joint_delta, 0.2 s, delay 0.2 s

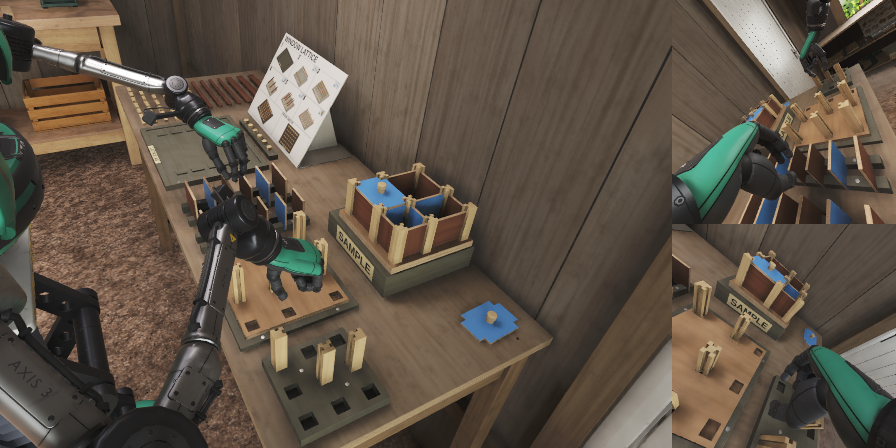R joints 38 52 -60 125 22 -78 67, 429 -141 132, 2 0 -100, 100 -3 2, 19, tips 15 23 124, 15 71 125, 6 43 74, -10 41 66, -21 39 60. L joints 33 75 -53 101 131 -37 -74, 447 244 139, 16 -31 -94, -46 82 -35, 18, tips 15 -30 124, 24 -63 125, 6 -64 125, -10 -40 66, -21 -39 60. Torso joints 362. Base. Camera 190 -638 703, 42 67 -61, 87 -48 6

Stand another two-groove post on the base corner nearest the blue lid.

R507590552421611626392501t500500500i500499500m500500499r500500500l500500499 L500500500500500500500501t500500500i500499500r500500500l499500501 B500500500
